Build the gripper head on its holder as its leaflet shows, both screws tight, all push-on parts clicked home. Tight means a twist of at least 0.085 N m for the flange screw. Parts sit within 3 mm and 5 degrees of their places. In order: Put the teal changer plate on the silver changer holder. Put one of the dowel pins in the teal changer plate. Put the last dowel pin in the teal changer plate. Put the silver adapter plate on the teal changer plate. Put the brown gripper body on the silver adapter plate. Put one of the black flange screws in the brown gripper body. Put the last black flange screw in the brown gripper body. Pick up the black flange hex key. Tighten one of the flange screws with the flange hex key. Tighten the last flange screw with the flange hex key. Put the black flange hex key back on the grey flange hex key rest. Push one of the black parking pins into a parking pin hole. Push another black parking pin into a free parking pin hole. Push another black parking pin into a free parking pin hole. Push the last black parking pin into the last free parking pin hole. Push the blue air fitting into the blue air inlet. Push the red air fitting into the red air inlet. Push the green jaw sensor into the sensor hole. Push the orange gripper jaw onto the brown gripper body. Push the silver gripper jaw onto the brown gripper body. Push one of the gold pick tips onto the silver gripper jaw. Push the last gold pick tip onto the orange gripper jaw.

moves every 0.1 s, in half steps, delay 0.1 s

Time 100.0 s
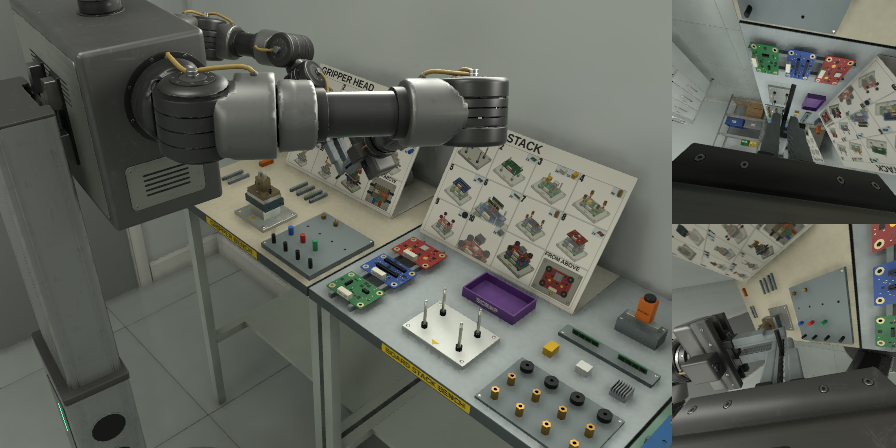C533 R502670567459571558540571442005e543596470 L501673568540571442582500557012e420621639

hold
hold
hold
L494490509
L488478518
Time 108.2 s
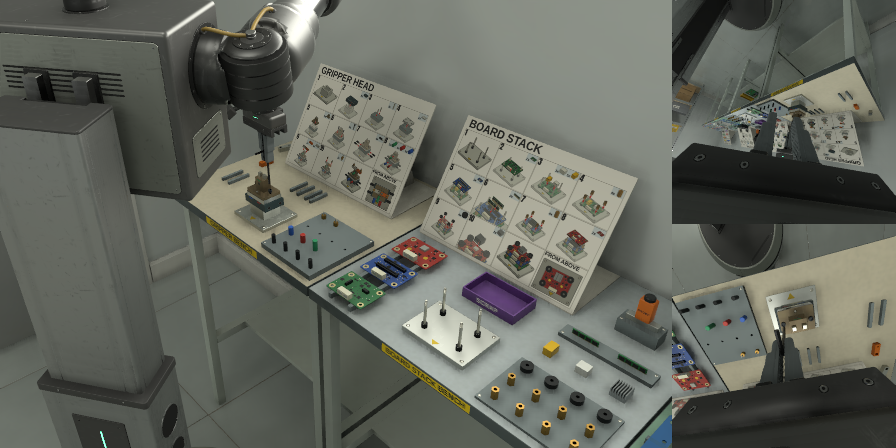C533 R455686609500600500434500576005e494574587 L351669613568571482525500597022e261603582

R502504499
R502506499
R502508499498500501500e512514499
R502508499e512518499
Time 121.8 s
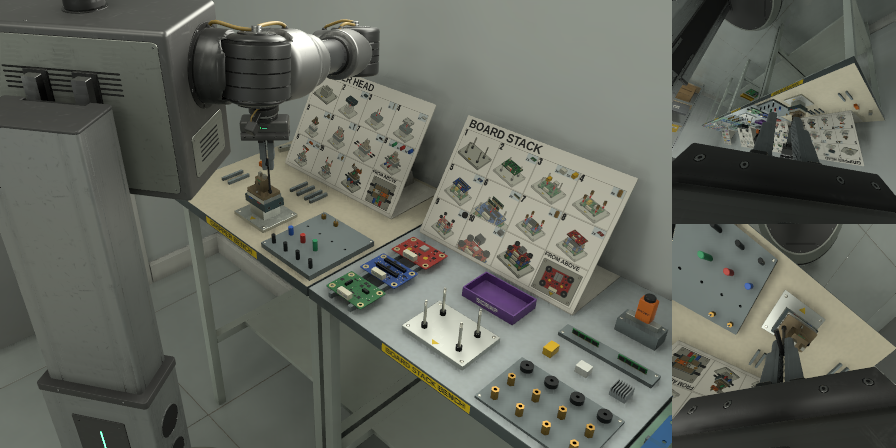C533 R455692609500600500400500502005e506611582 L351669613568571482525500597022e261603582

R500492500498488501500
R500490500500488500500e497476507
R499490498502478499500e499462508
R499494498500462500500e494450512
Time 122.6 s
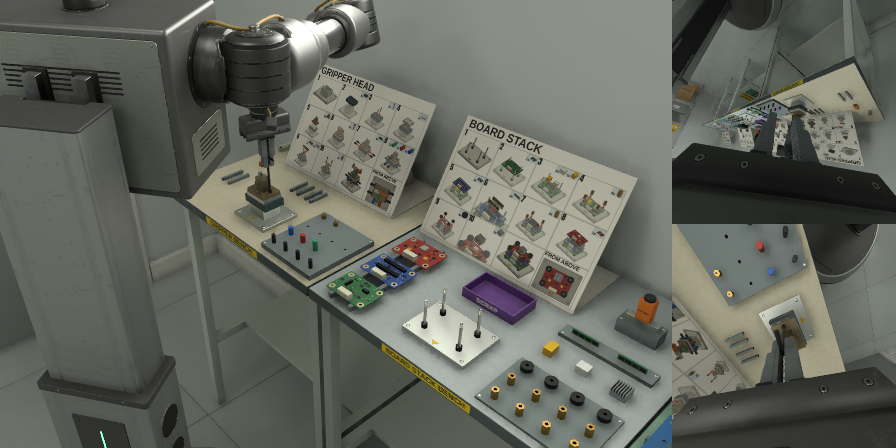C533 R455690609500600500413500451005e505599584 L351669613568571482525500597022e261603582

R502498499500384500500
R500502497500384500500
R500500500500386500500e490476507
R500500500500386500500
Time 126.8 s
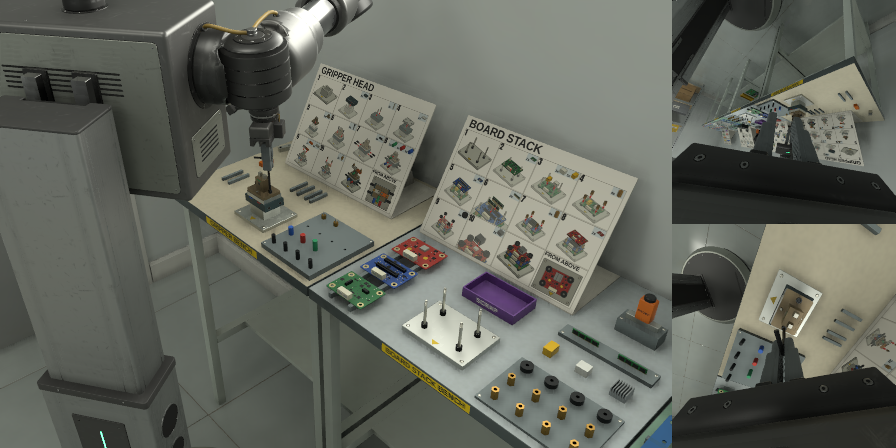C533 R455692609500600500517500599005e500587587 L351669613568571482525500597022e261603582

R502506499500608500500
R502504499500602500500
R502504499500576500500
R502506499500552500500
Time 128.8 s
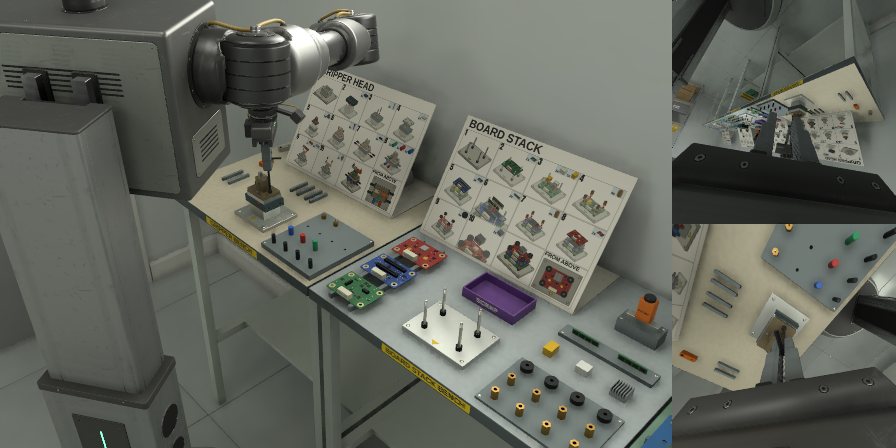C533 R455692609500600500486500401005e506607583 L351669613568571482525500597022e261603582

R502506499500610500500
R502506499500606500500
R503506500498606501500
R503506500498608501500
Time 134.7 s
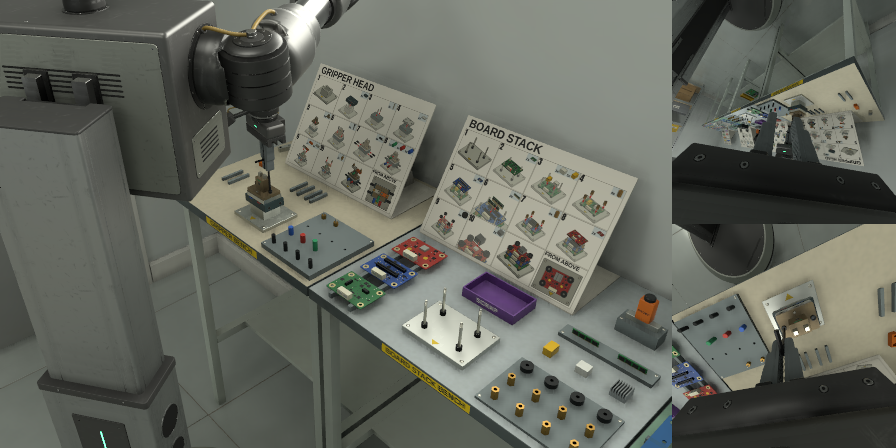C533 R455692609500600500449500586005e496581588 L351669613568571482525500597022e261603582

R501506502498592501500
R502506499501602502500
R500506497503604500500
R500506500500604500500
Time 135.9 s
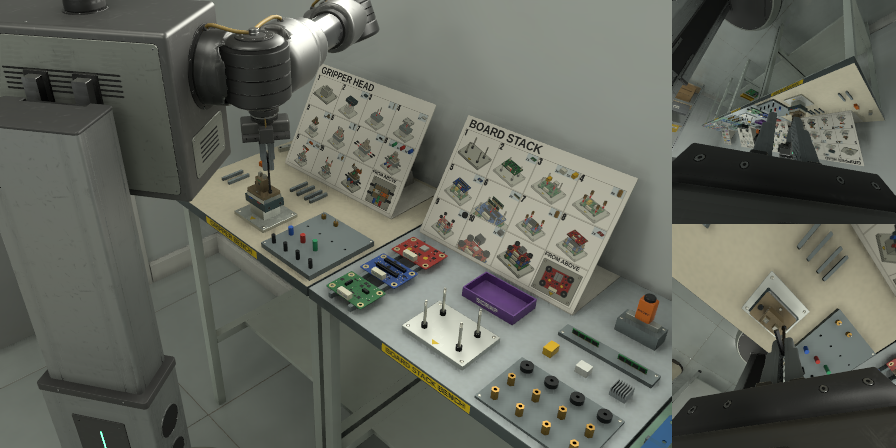C533 R455692609500600500600500505005e504596585 L351669613568571482525500597022e261603582

R498506501500602500500
R498506501500602500500
R500506500501604502500
R500506500501604502500
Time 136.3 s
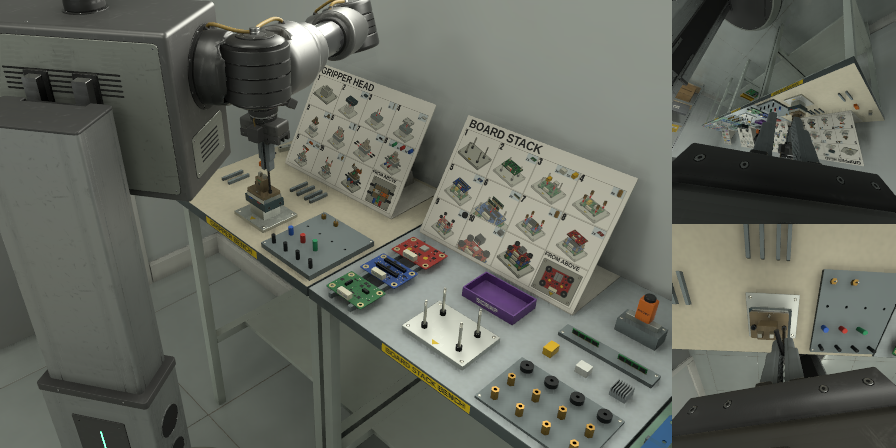C533 R455692609501600500578499438005e504601584 L351669613568571482525500597022e261603582

R500506500500604500500
R500504500500602500500
R498506501500604500500
R501506502500604503500
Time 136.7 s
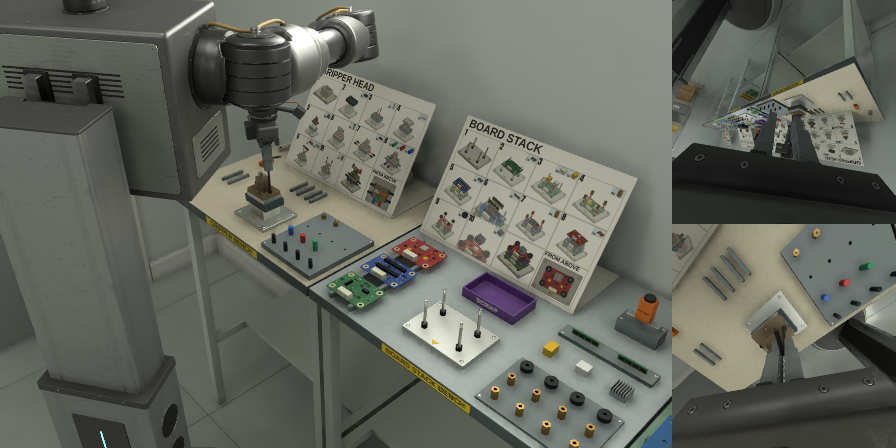C533 R455692609501600500517500401005e505605583 L351669613568571482525500597022e261603582

R500506500501602502500
R500506500501604502500
R500506500500604500500
R501504502500602503500
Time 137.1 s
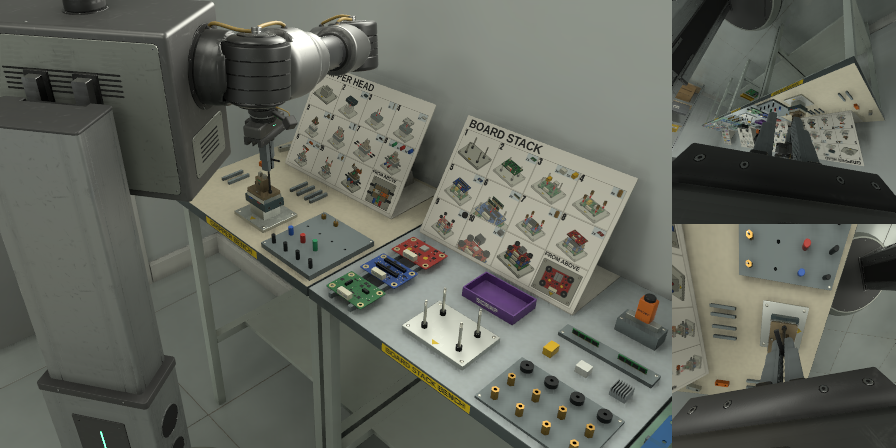C533 R455692609501600500446500416005e505609582 L351669613568571482525500597022e261603582

R500504500501602502500
R500506500501604502500
R500506500500600500500
R500506500500566500500
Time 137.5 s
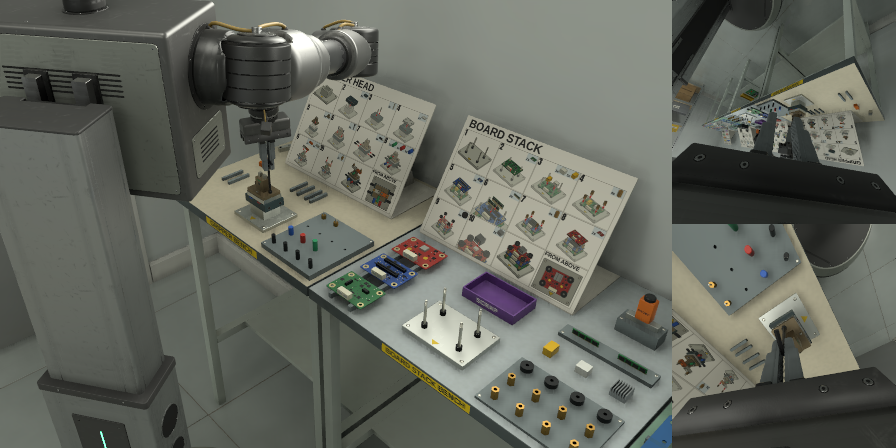C533 R455692609500600500404500473005e506612582 L351669613568571482525500597022e261603582

R500506500500530500500
hold
hold
R500498500500494500500
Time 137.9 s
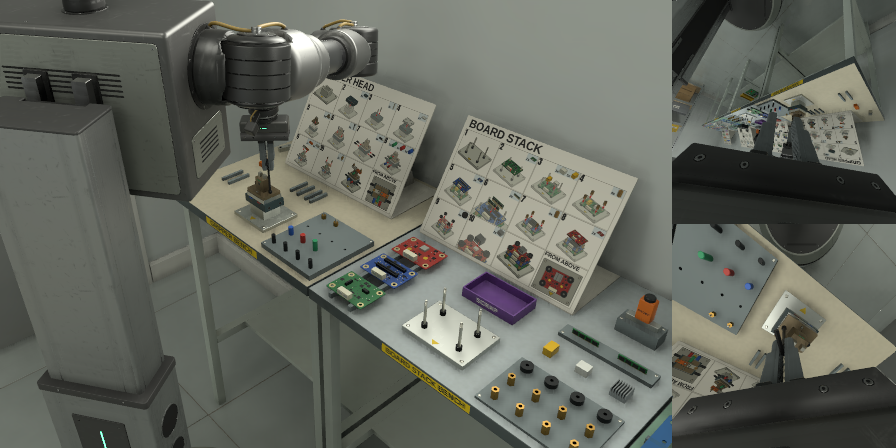C533 R455692609501600500400501503005e505611582 L351669613568571482525500597022e261603582

R500496500500488500500
R500492500500488500500e504480502
R500490500501488502500e504472505
R500490500501478502500e503458508
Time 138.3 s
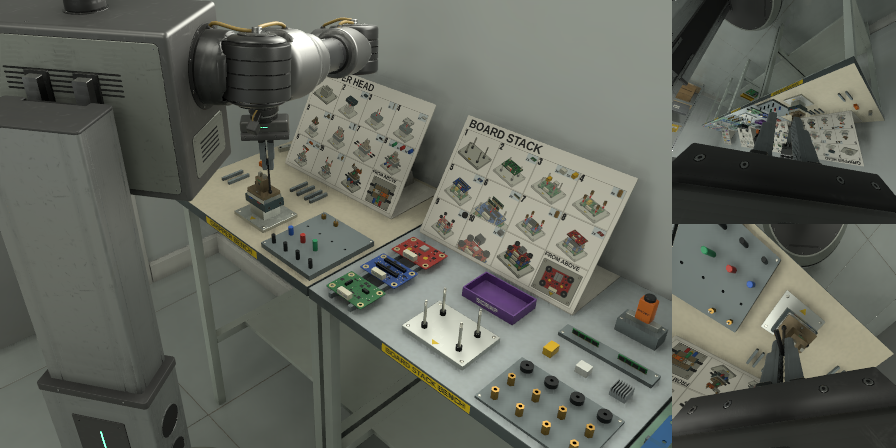C533 R455691609500600499400500497005e506610582 L351669613568571482525501597022e261603582

R500494500500462500500e495452511
R500496500500432500500e493450510
R500498500500402500500
R500500500500388500500
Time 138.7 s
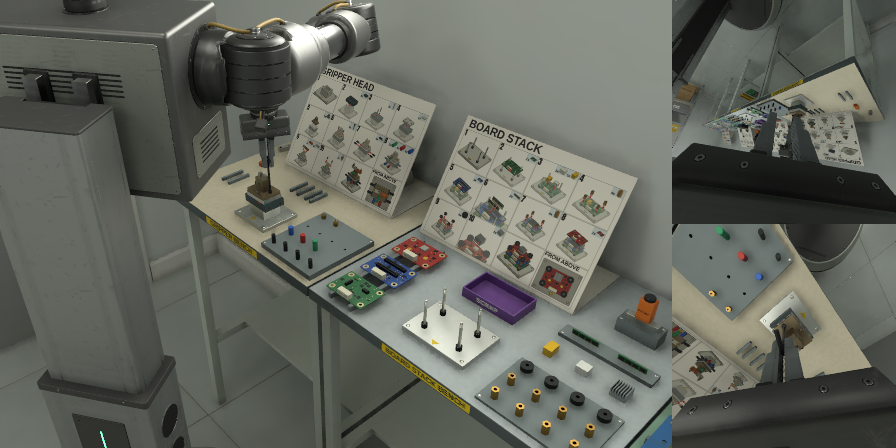C533 R455690609500600500405500468005e505600584 L351669613568571482525500597022e261603582

R500500500500386500500e494478505
R502500499500386500500
R500500500500384500500
R499500498500384500500e489474508
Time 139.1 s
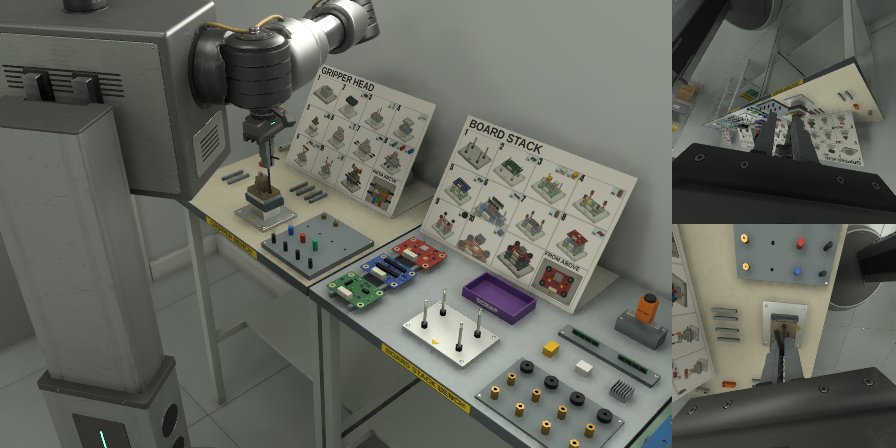C533 R455690609500600500457500410005e504595585 L351669613568571482525500597022e261603582

R499500498500384500500
R500498500500386500500
R500498500500386500500
R502500499500386500500
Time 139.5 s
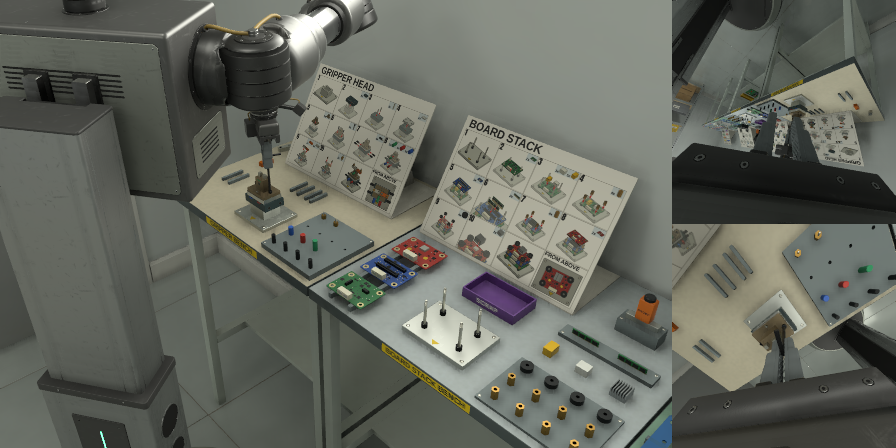C533 R455690609500600500538500408005e502591586 L351669613568571482525500597022e261604582

R500500497502384499500e486470505
R500498500500384500500
R500498500500386500500
R500500500500386500500
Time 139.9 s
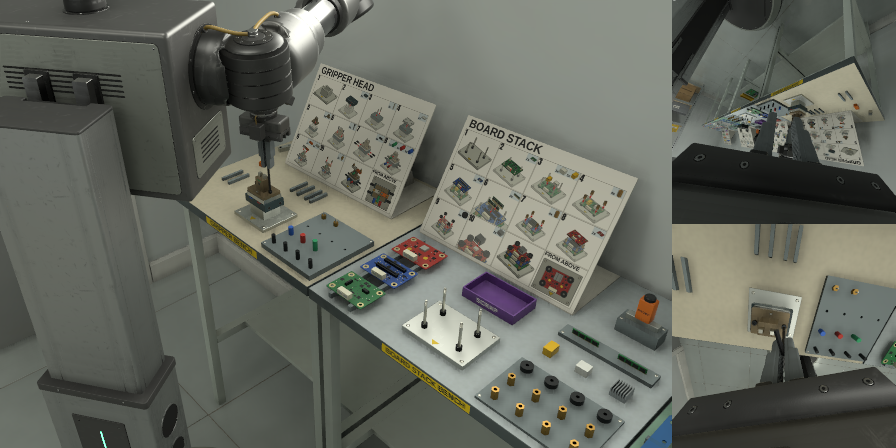C533 R455690609501600500594500465005e499585587 L351669613568571482525500597022e261603582

R502500499500386500500
R502500499500386500500
R502500499500386500500e496492501
R500498500500384500500
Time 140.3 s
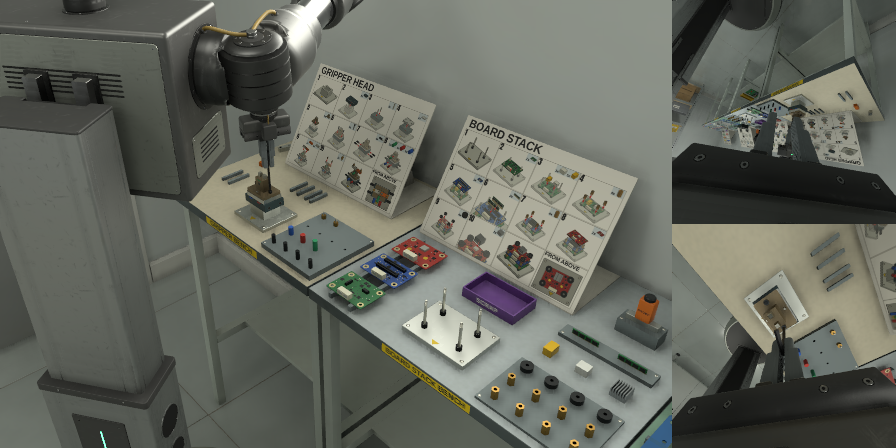C533 R455690609500600500589500545005e497581587 L351669613568571482525500597022e261603582

R502498499500384500500e506502498
R501500502498384501500
R503502500498384501500e504504499
R501500502500384500500e504506499
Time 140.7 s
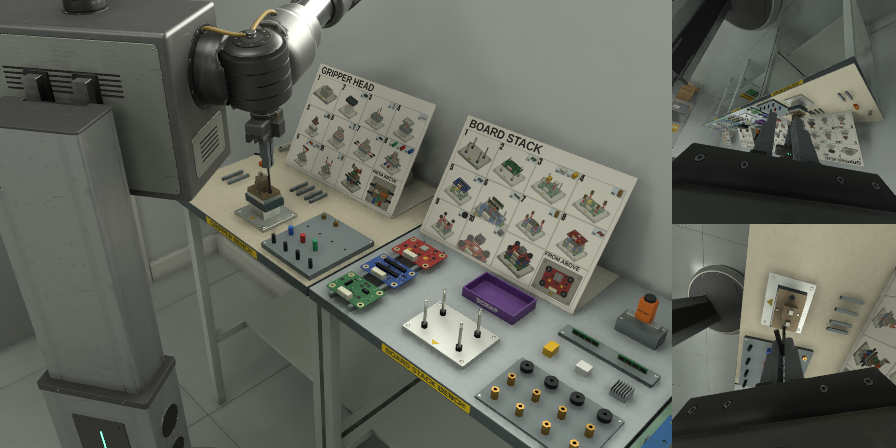C533 R455690609500600500528500596005e497581587 L351669613568571482525500597022e261603582

R500500500500390500500
R500500500500418500500
R500498500500448500500
R499500498500474500500
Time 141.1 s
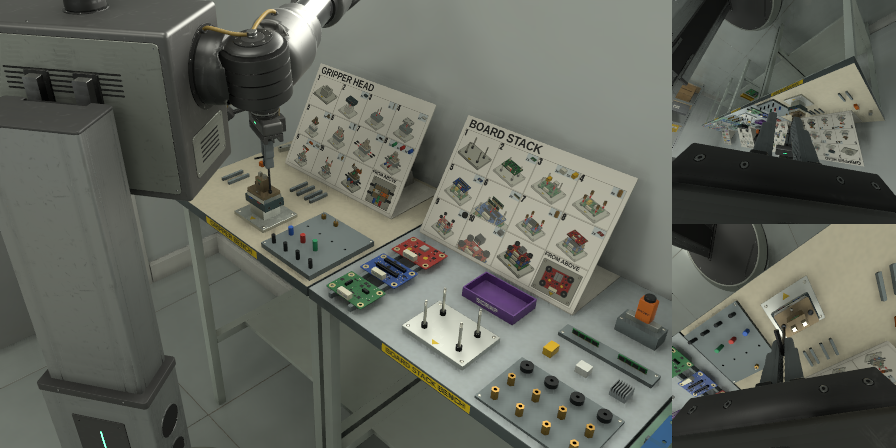C533 R455690609500600500456500590005e497580588 L351669613568571482525501597022e261603582

R500500500500488500500
hold
hold
hold
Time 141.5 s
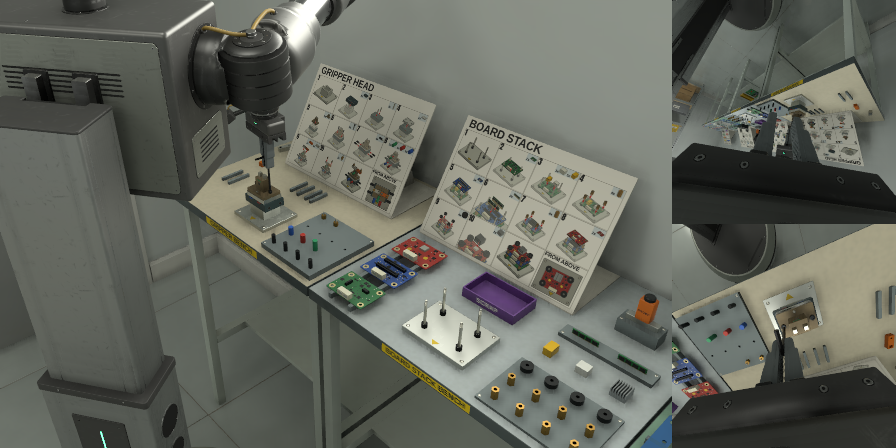C533 R455690609500600500445500583005e496580588 L351669613568571482525500597022e261603582

hold
R500502497
R500504497
R500506497
R500506500
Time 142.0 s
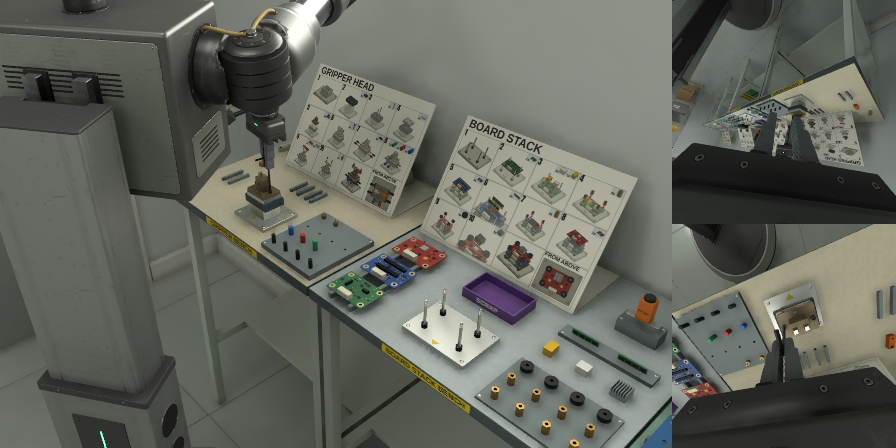C533 R455691609500600500445500583005e496580588 L351669613568571482525500597022e261603582

R500506500
R500506500500502500500
R502506499500510500500
R502506499500524500500
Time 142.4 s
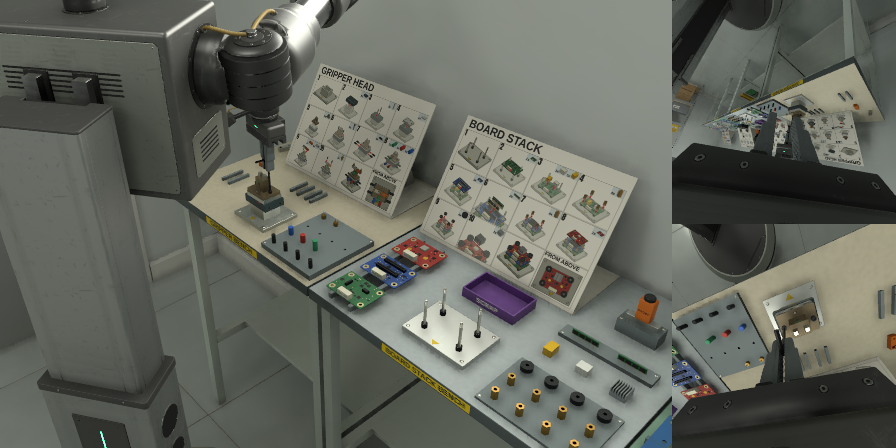C533 R455692609500600500446500584005e496581588 L351669613568571482525500597022e261603582

R502506499500554500500
R502506499500584500500
R502506499500600500500
R502506499500602500500
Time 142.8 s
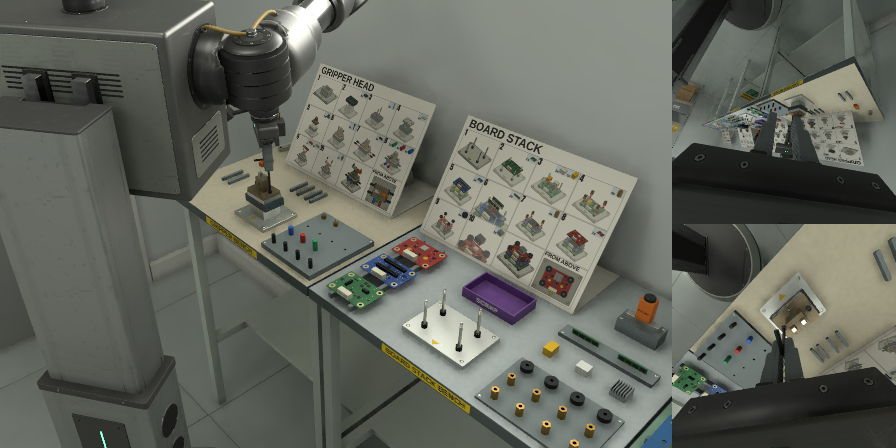C533 R455692609500600500487500599005e498584587 L351669613568571482525500597022e261603582

R502506499500604500500
R502504499500604500500
R500504497500602500500
R500506497500604500500
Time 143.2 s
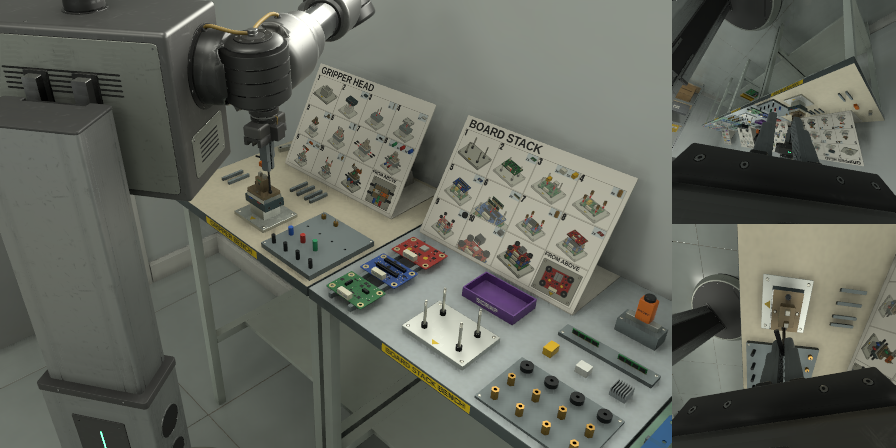C533 R455692609500600500556500583005e501589587 L351669613568571482525500597022e261603582

R502506499498604501500
R502506499498602501500
R500504497500604500500
R500504497500604500500
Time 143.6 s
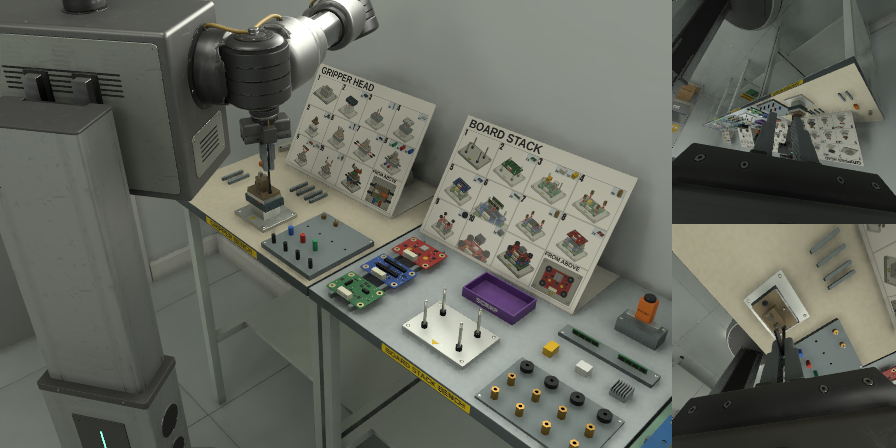C533 R455692609500600500597500524005e503594585 L351669613568571482525500597022e261603582

R500506497500604500500
R502506499498604501500
R502506499498604501500
R502506499498602501500
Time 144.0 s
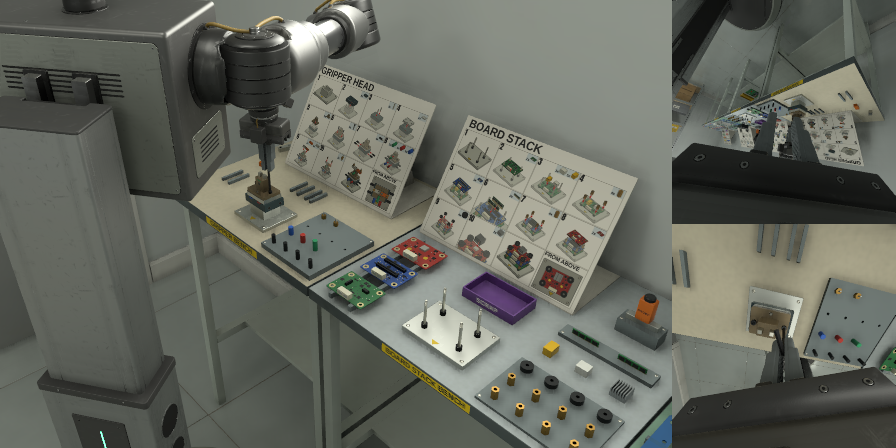C533 R455692609500600501588500452005e505599584 L351669613568571482525500597022e261603582

R500506497500604500500
R500506497500604500500
R500506497498604501500
R500506497498604501500
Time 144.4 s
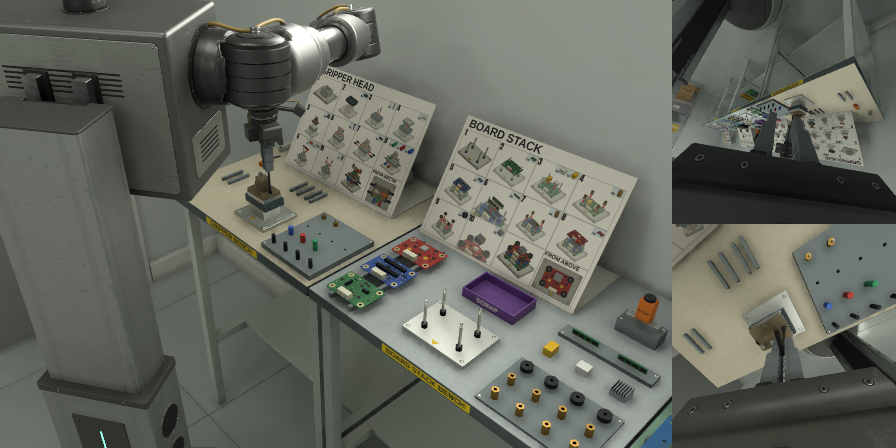C533 R455692609500600501534501406005e505604583 L351669613568571482525500597022e261603582

R499506498498604501500
R500506500498604501500
R500506500498604501500
R500506500498604501500
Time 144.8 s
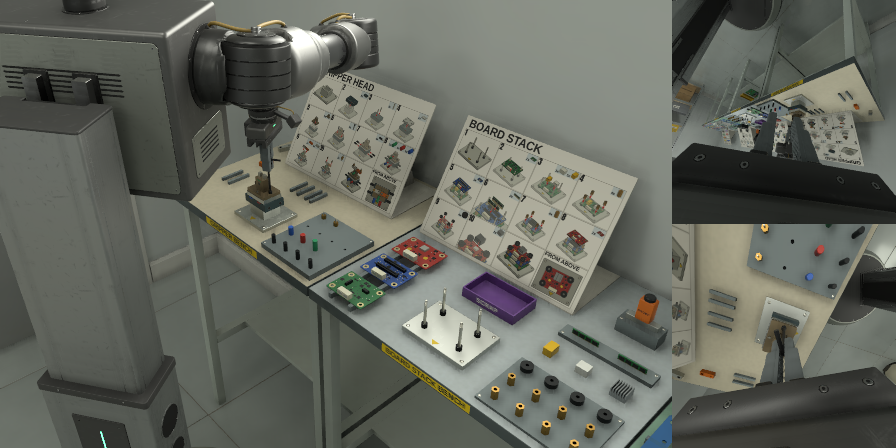C533 R455692609501600501471501404005e505608583 L351669613568571482525500597022e261603582

R500506500498602501500
R500506500498604501500
R500506497501604502500
R500504497501602502500
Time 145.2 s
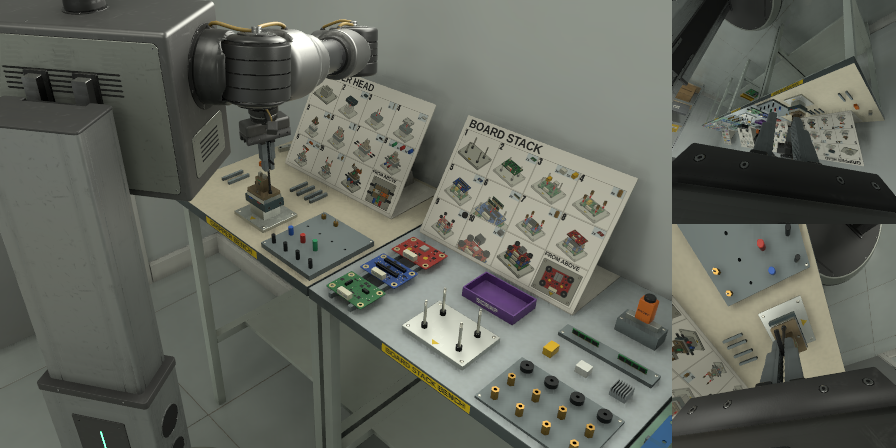C533 R455692609501600500410500457005e505611582 L351669613568571482525500597022e261603582

R500504500498586501500
R502504499498546501500
hold
hold
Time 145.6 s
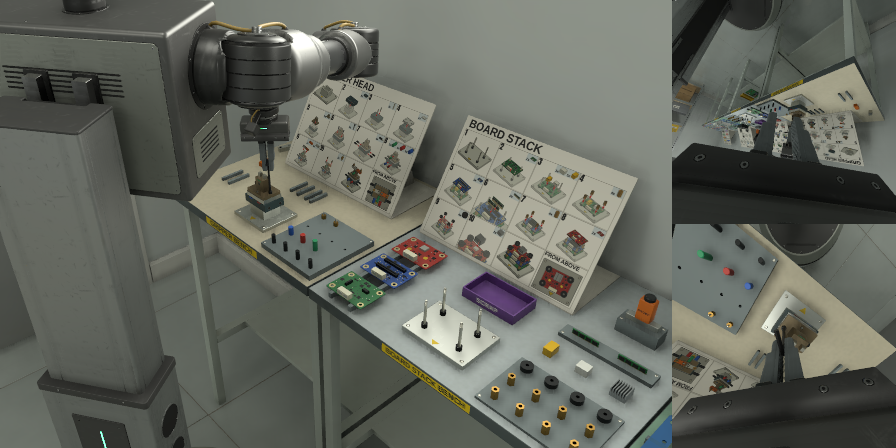C533 R455692609500600500400500503005e506612582 L351669613568571482525500597022e261603582

hold
R500498500500494500500
R502496499498490501500e499482506
R500492500497488500500
R499488498499488498500e497474507
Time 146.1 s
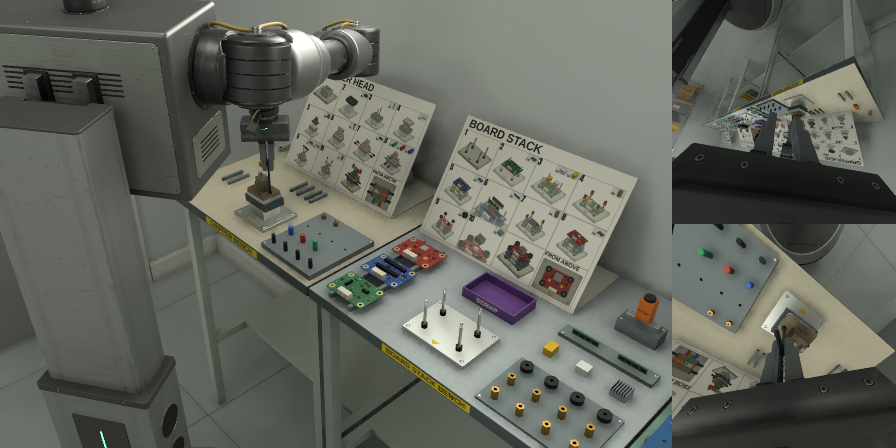C533 R455692609500600500400500499005e506610582 L351669613568571482525501597022e261603582

R499490498500478500500e499462508
R500494500500462500500e495450511
R500498500500432500500e493452510
R500498500500404500500
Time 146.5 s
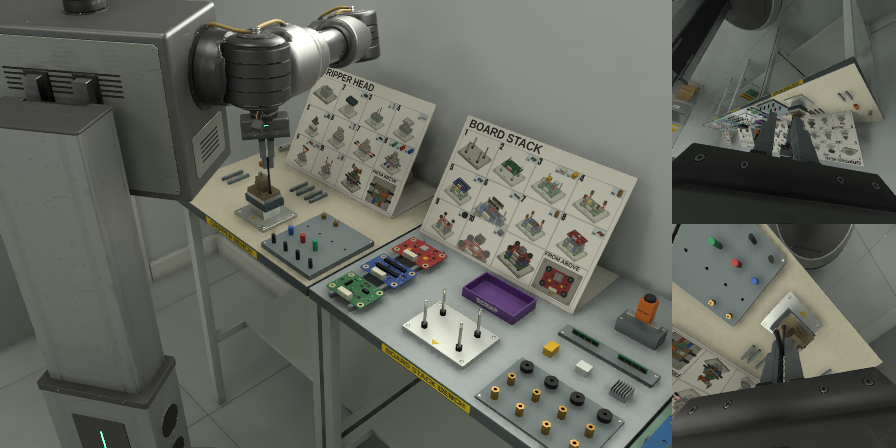C533 R455690609500600499402500482005e505603584 L351669613568571482525500597022e261603582

R499500498500388500500
R499498498500386500500e494476505
R500498497500386500500
R502500499500384500500
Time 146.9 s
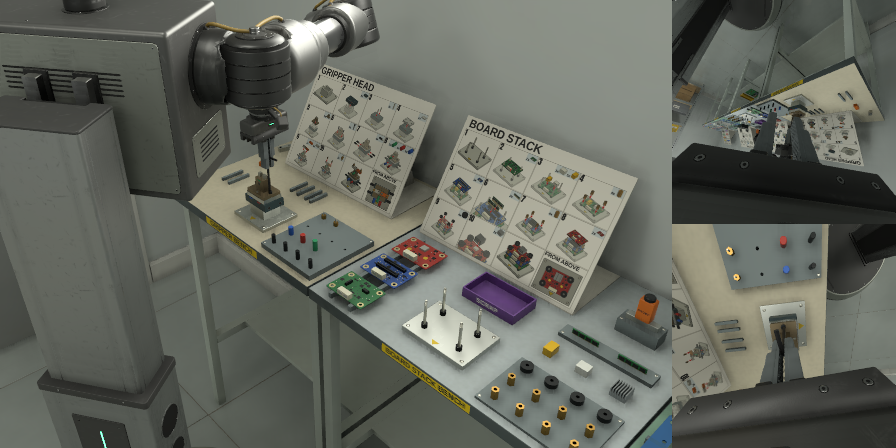C533 R455690609501600500440500420005e504597585 L351669613568571482525501597022e261603582

R502500499500386500500e494478505
R500500500500386500500
R500500500500384500500e492474506
R502500499500384500500
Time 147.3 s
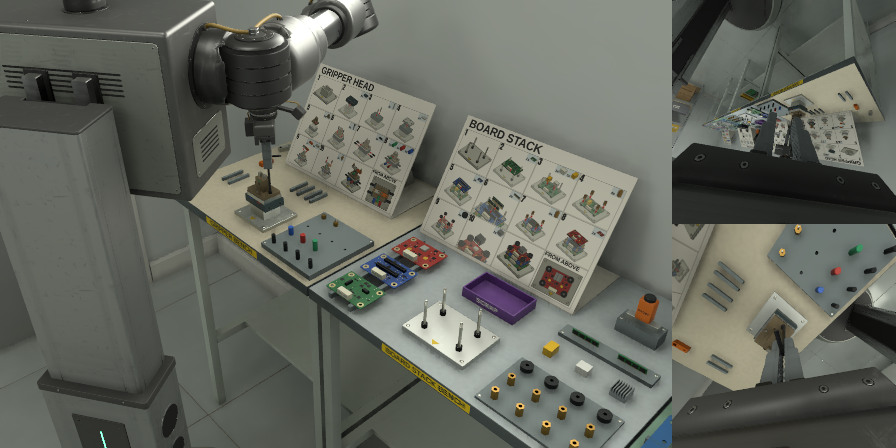C533 R455690609501600500517500401005e503592586 L351669613568571482525501597022e261603582

R502498499500384500500
R502498499500386500500e492474503
R500500500500386500500
R500500500500386500500
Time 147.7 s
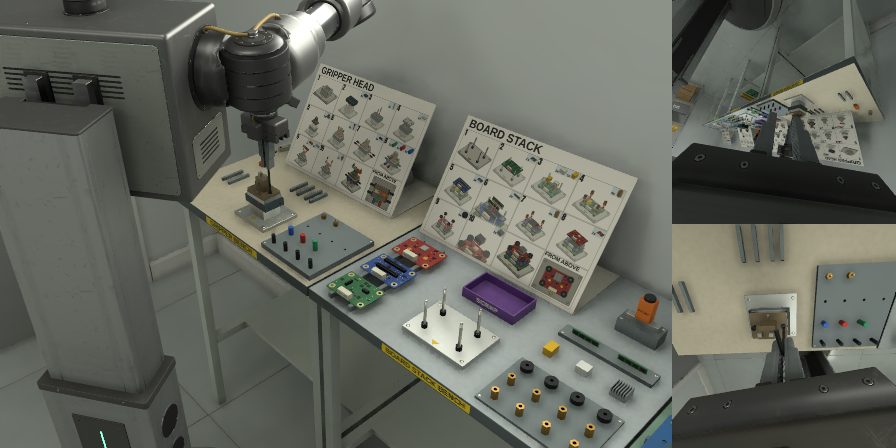C533 R455690609500600500584500446005e501587586 L351669613568571482525500597022e261604582

R500500500500384500500e488472504
R502498499500386500500
R501498502500384500500e496484501
R502500499500384500500
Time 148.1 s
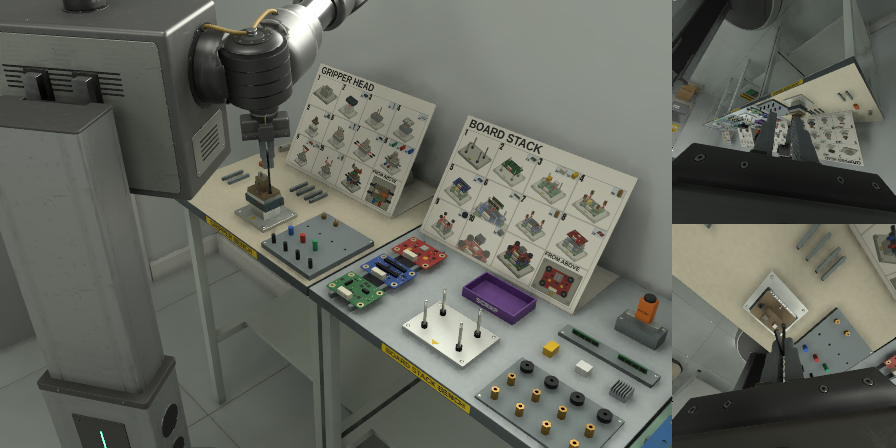C533 R455690609500600500597500525005e498582587 L351669613568571482525500597022e261603582

R500500500500384500500e496496501
R500500500500386500500e500502500
R500500500500388500500
R501500502500384500500e500496500
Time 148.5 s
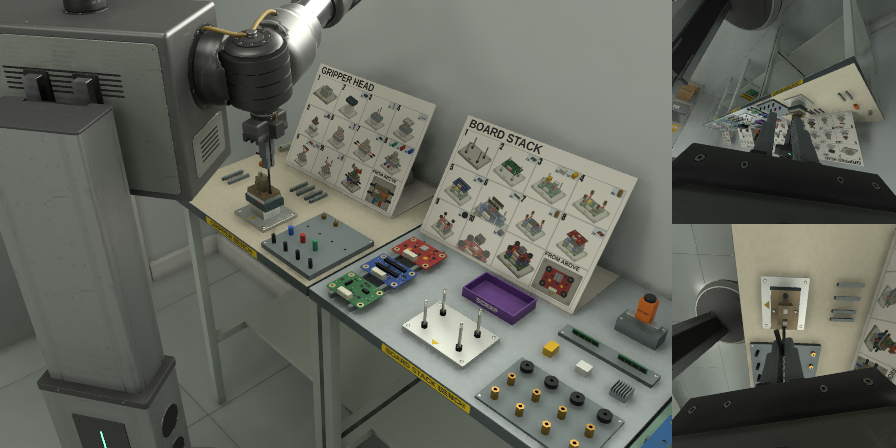C533 R455690609500600500547500588005e497581587 L351669613568571482525500597022e261603582

R500498500500384500500e504504499
R502500499500390500500
R500500500500418500500
R500500500500448500500
